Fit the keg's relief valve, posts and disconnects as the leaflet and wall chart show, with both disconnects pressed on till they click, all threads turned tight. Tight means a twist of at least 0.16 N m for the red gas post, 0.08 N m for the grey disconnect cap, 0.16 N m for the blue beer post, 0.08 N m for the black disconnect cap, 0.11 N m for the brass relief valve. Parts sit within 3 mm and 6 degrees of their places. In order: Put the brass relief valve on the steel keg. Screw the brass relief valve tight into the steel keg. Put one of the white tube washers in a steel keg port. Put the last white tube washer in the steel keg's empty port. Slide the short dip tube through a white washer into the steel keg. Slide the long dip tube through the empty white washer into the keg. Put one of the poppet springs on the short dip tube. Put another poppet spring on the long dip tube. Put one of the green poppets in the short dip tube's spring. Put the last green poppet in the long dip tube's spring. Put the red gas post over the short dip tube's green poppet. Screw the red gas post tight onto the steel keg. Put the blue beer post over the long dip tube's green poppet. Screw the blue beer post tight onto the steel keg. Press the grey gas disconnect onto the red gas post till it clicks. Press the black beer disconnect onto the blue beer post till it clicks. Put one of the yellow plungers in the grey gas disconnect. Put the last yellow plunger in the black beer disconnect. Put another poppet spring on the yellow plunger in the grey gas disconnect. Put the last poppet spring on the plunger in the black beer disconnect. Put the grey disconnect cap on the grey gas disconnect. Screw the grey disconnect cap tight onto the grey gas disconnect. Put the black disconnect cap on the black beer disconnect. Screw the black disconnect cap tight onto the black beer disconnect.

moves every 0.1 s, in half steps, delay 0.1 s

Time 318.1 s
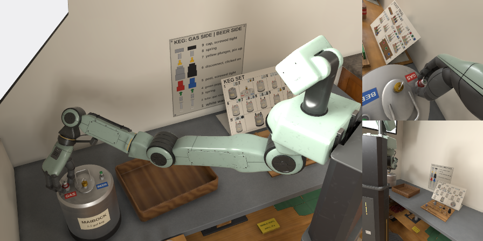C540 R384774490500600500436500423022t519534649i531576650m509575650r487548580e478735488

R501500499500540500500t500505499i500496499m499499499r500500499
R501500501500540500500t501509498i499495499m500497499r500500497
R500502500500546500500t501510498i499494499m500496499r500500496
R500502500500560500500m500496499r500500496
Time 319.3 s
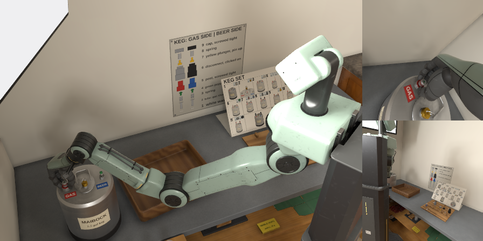C540 R384774490499600499421500561017t515536648i531573650m508572649r487550570e485760467

R497502497503580497500t508510498m500499499r500501498
R497502497503576497500
R499502499501568499500
R500502500501554499500
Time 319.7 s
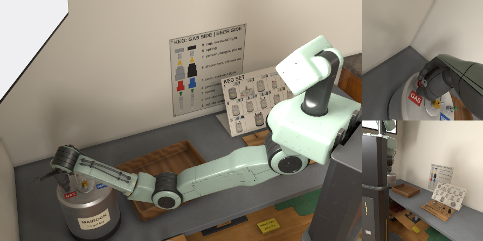C540 R384774490499600499467501594018t518536648i531573649m508574649r487551568e478749460

R501500501501544499500
R499500501501540499500
R499502501501540499500
R501502501501528499500
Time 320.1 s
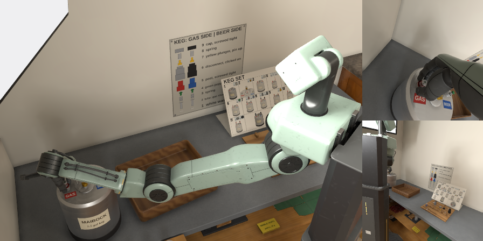C540 R384774490500600500495500600018t520536649i531572649m508574649r487551568e474740458

Rt504508498i499498500r499501500
R501500501499502499500
Rt504510498i499497499m500496499
Ri499496499
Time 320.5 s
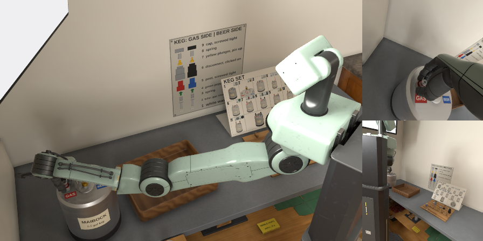C540 R384774490500600500503500600019t520536649i531573650m508574649r486552568e472732458

Rt503510498
R500502500500502500500t501504499i500498500m500498500
R499502501500506500500t500499500i500501500m500500499
Rm500501500
Ri500501500
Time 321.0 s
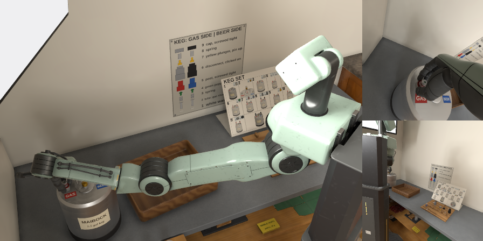C540 R384774490500600500505500600020t520535649i531573650m508574649r486552568e471730458

R500502500500490500500t501500500i500501500m500502500
R500500500500472500500t501499500i500503500m500502500
R501500501500464500500t501496500i500504500m500504500
R501500501501462501500
